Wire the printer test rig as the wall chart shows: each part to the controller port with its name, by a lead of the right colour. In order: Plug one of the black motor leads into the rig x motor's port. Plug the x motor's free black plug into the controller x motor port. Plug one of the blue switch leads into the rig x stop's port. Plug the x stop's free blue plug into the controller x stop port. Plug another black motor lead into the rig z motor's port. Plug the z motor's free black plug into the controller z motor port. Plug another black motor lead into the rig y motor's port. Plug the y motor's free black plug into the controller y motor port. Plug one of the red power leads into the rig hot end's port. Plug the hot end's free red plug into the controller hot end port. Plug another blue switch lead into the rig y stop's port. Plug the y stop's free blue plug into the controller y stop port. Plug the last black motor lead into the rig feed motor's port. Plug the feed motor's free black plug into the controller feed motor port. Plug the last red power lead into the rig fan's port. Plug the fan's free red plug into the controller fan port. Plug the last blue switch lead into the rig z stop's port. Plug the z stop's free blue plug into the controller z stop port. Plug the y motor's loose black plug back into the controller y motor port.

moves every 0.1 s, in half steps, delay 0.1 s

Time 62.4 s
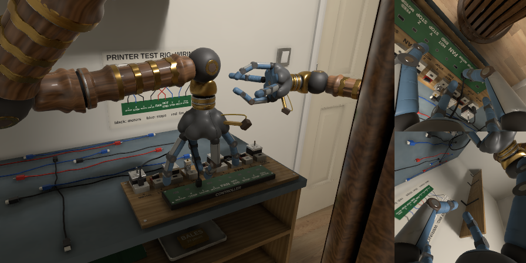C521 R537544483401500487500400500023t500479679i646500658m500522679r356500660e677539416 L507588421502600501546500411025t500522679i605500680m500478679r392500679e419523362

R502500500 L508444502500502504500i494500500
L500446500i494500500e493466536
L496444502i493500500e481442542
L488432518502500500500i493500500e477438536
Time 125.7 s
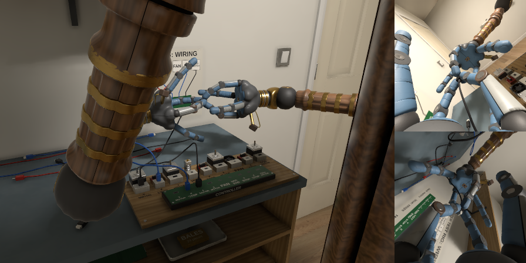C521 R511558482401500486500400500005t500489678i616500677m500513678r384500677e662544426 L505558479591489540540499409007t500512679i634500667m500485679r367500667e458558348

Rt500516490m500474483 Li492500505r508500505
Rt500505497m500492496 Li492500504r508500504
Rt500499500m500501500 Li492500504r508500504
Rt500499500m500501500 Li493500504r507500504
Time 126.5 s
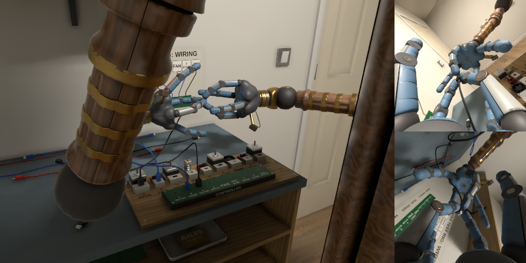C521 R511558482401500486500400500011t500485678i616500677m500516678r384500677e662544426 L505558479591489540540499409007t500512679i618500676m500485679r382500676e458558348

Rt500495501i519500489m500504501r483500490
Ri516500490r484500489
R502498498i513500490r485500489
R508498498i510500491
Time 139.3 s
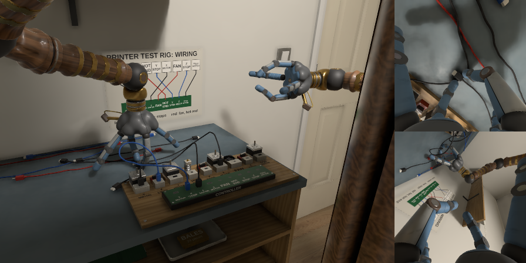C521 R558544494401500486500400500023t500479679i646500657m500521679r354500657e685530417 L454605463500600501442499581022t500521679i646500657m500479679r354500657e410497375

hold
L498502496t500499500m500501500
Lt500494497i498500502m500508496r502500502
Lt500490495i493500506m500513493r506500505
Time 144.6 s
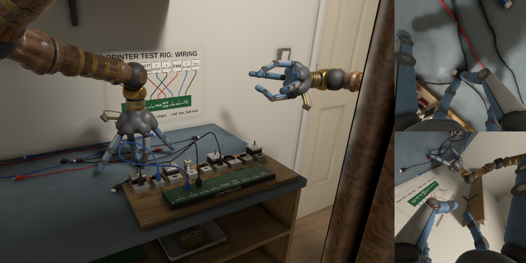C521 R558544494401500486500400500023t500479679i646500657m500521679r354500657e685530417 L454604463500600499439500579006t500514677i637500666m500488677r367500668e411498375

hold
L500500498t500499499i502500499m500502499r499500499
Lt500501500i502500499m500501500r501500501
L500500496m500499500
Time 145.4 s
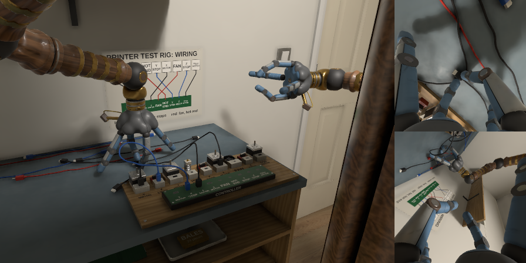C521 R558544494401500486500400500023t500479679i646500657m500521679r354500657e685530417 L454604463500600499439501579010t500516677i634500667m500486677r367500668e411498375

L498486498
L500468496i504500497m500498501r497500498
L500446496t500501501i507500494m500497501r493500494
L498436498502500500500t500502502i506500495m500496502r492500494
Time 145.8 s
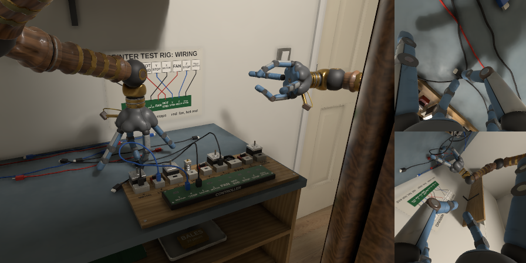C521 R558544494401500486500400500023t500479679i646500657m500521679r354500657e685530417 L454601463500600499439501579015t500518677i635500667m500484677r366500668e410497375

L498444498i505500496r491500493
L500464498i505500496r491500492
Lt500501500i505500496r495500495
L500498498i505500495m500499500r496500497
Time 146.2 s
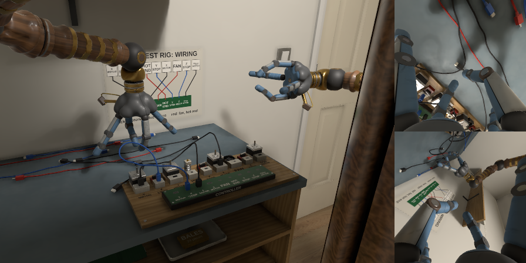C521 R558544494401500486500400500023t500479679i646500657m500521679r354500657e685530417 L454590463500600500439500579020t500520679i640500663m500480679r358500661e407491374

Li505500496
Li505500496
hold
Li503500497
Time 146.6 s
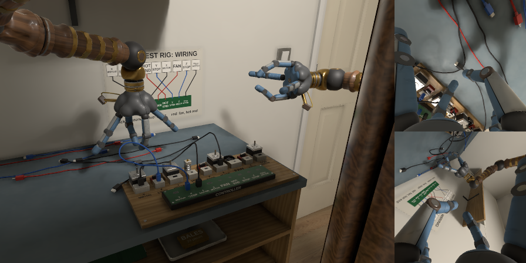C521 R558544494401500486500400500023t500479679i646500657m500521679r354500657e685530417 L454590463500600500439500579022t500521679i643500660m500479679r354500657e407491374

L498508498t500504500m500496500
L496524500e506508506
L494534502500498500500t500503500
L494536504
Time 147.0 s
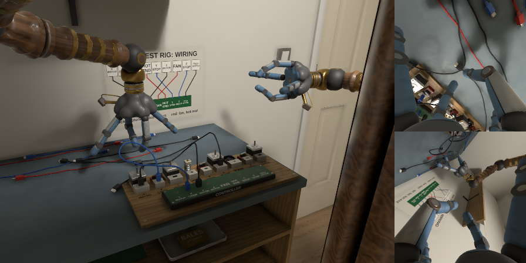C521 R558544494401500486500400500023t500479679i646500657m500521679r354500657e685530417 L453593464500600500439500579028t500524679i646500658m500476678r354500657e408493375

L496536502502498500500
L500538498
L500534496
L498524496
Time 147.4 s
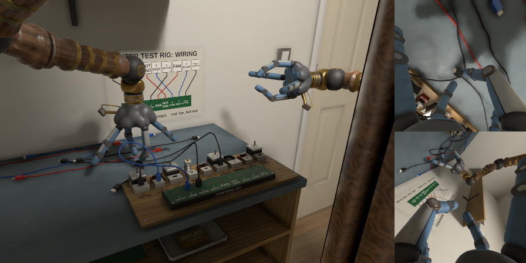C521 R558544494401500486500400500023t500479679i646500657m500521679r354500657e685530417 L453602464500600500438500578029t500524679i646500658m500476679r354500657e410498375

L498516498
L500510498
L500504498
hold
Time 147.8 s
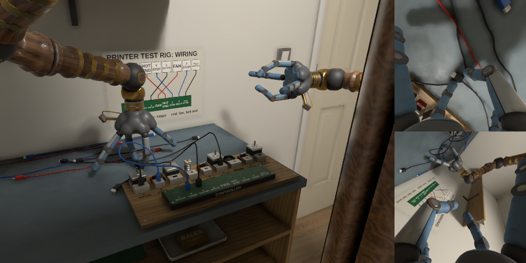C521 R558544494401500486500400500023t500479679i646500657m500521679r354500657e685530417 L453605464500600500438500578029t500524679i646500658m500476678r354500657e411499375

Lm500500501
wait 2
Lt500495500m500504500
hold
Lt500495500m499500500
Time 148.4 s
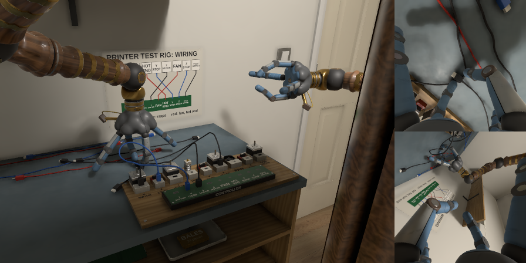C521 R558544494401500486500400500023t500479679i646500657m500521679r354500657e685530417 L453605464500600500438500578028t500524679i646500658m500476679r354500657e411499375

Lt500494500
L498502498t500494500
Lt500498499m500502500
Lt500495497i498500502m500509497r503500502
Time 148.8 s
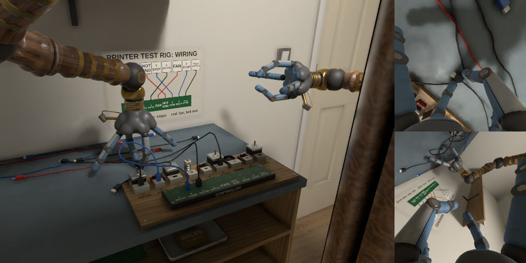C521 R558544494401500486500400500023t500479679i646500657m500521679r354500657e685530417 L453605465500600500438500578024t500519680i646500658m500475679r354500657e411499375

Lt500491494i492500506m500515493r507500506
L500500498t500489494m500517492r508500506
Lt500494497i492500506m500510495r508500506
L500498498i492500506r508500506
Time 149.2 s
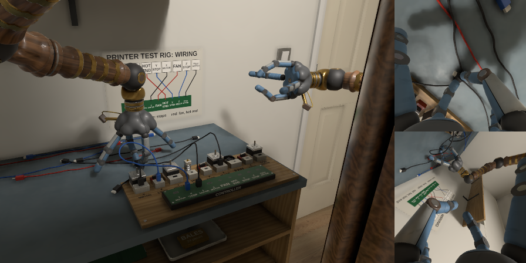C521 R558544494401500486500400500023t500479679i646500657m500521679r354500657e685530417 L453605464500600500438500578008t500513676i638500663m500485675r361500663e411499375

L500500496t500495497i492500505m500508496r508500505
L500502496t500494497i492500505r508500505
L498504498i492500505r508500505
Li492500505r508500505
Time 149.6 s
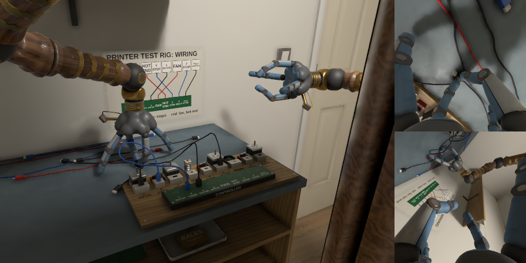C521 R558544494401500486500400500023t500479679i646500657m500521679r354500657e685530417 L453605464500600500438500578008t500513677i630500669m500485675r370500669e411499375

Li492500504r508500505
Li492500504r509500504
Li493500504r508500504
hold
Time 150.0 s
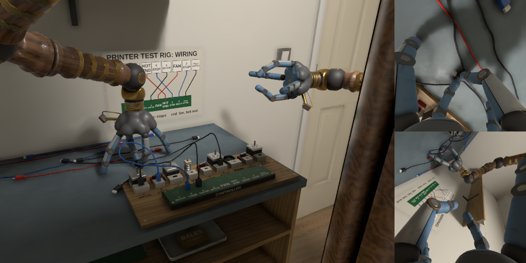C521 R558544494401500486500400500023t500479679i646500657m500521679r354500657e685530417 L453605464500600501438500578007t500513676i621500674m500485675r379500674e411499375

hold
L500494498
L500478496
L500444494500492500500
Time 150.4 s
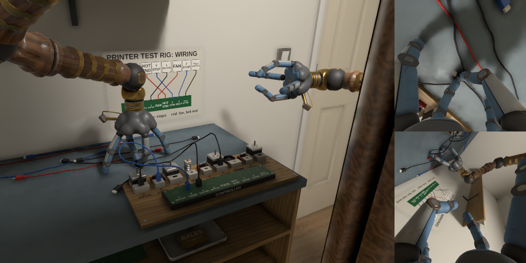C521 R558544494401500486500400500023t500479679i646500657m500521679r354500657e685531417 L453604464500600501438500578008t500513677i616500677m500485675r384500677e410499375

L502414490498480498500
L510394482498464498500e478458490
L512382476500450500500e476454486
L514380474498438500500e480460488
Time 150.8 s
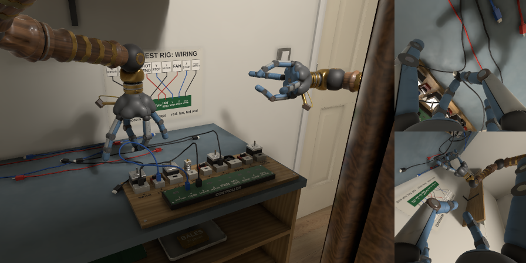C521 R558544494401500486500400500023t500479679i646500657m500521679r354500657e685530417 L454584462500600501423500564008t500513677i616500677m500485675r384500677e405490371

L514388478498430498500e486470492
L510414484498424498500e494484498
L506444490498418498500e500498500
L504468494498416498500
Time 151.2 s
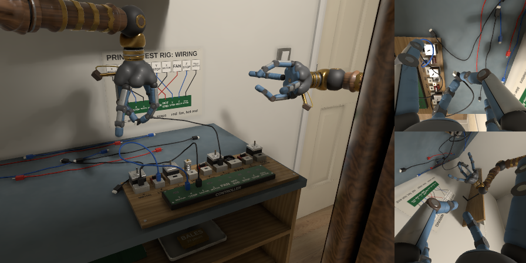C521 R558544494401500486500400500023t500479679i646500657m500521679r354500657e685531417 L457564458500600501402500521008t500513677i616500677m500485675r384500677e403486368

L506480496498418500500
L516478500498418500500
L528472507500418500500e516512524
L542474513500420500500e521510536
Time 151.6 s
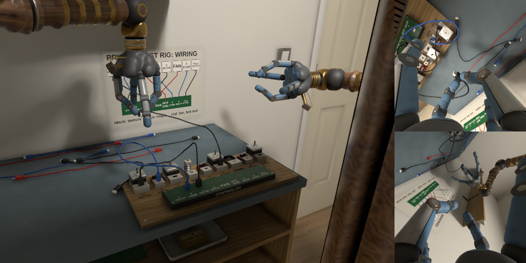C521 R558544494401500486500400500023t500479679i646500657m500521679r354500657e685530417 L459558459500600501413501451008t500513677i616500677m500485675r384500677e405490370

L552478519500420500500e529518545
L560478523500420500500e535520551
L566478525502420500500e537516553
L568476527504420500500e541512557
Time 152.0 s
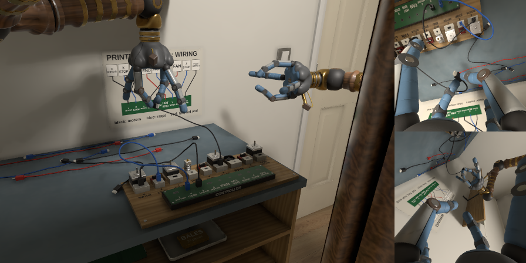C521 R558544494401500486500400500023t500479679i646500657m500521679r354500657e685530417 L471552464500600501458500409008t500513677i616500677m500485675r384500677e412493381

R496498494 L570474527504420500500
R478500486 L566476527504420500500
R454504473 L560480523506422500500e543514547
R429508457e480518504 L546484517506438498500e527492537
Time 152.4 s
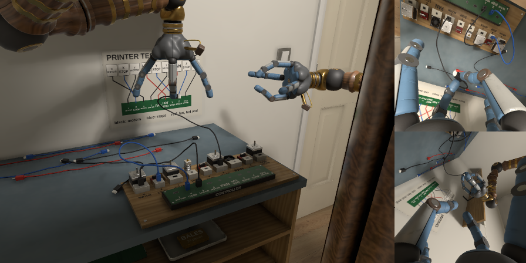C521 R556544493401500486500400500023t500479679i646500657m500521679r354500657e685531417 L485548470498600502512502401008t500513677i616500677m500485675r384500677e419496390

R409510446e474520506 L532488511504460498500e513474528
R399510446e468524511 L516492504504480500500e506478516
R397508450500502500500e464524519 L504496498502494500500e502492506
R395504462e455522531 Le500500502
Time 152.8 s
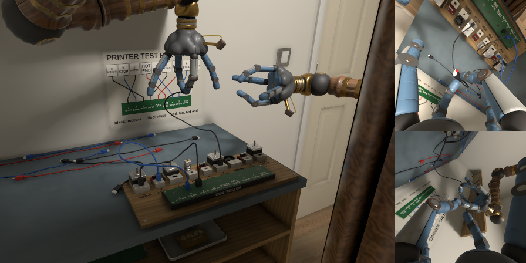C521 R537546483401500486500400500023t500479679i646500657m500521679r354500657e679536418 L493545473497600505545506411008t500513677i616500677m500485675r384500677e423493396

R392502474e447518543
R408500484e451514543
R428498487e459510537
R430498489e457508537
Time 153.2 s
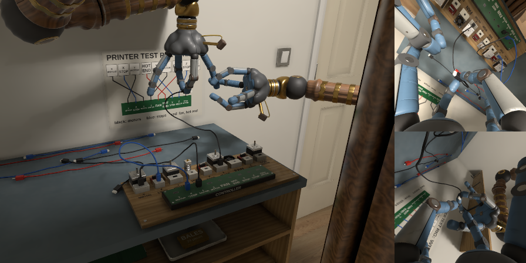C521 R513547477401500486500400500023t500479679i646500657m500521679r354500657e667540427 L493545473497600505545505411008t500513677i616500677m500485675r384500677e423492396

R424498487e451508539
R438500489
R458498493 L498500498
R478498496
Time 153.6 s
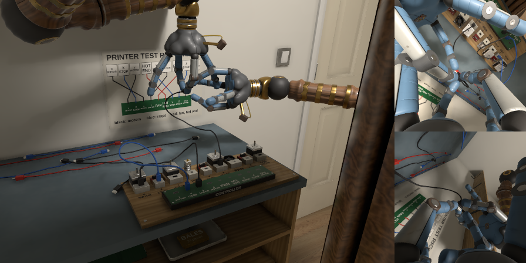C521 R499547475401500486500400500023t500479679i646500657m500521679r354500657e659542433 L493545473497600505545505411008t500513677i616500677m500485675r384500677e423492396

R490498496
hold
R500498498
hold
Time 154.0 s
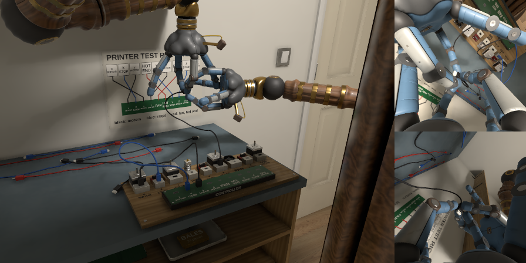C521 R497547475401500487500400500023t500479679i646500657m500521679r354500657e658542434 L493545473497600505545505411008t500513677i616500677m500485675r384500677e423492396

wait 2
Rm500499500
R504502498t500505500m500495500
R506504498
Rt500505500m500494500
Rt500505500m500494500
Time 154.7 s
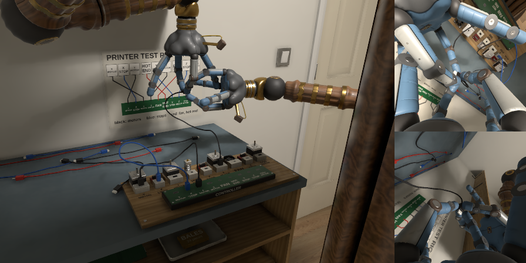C521 R497548475401500487500400500016t500482679i646500657m500518679r354500657e658543433 L493545473497600505545505411008t500513677i616500677m500485675r384500677e423492396

Rt500501500m500494500
Rt500505497i498500501m500492495r501500501
Rt500514490i495500505m500479485r507500506
Rt500523484i492500506m500468475
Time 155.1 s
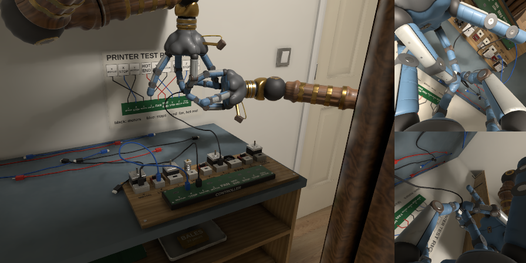C521 R498548475401500487500400500011t500484679i645500658m500515680r354500658e658543433 L493545473497600505545505411008t500513677i616500677m500486675r384500677e423492396

Rt500524484i492500506m500466475r508500506
Rt500522485i492500506m499467475r508500506
Ri492500506r508500506
Ri492500505r508500505
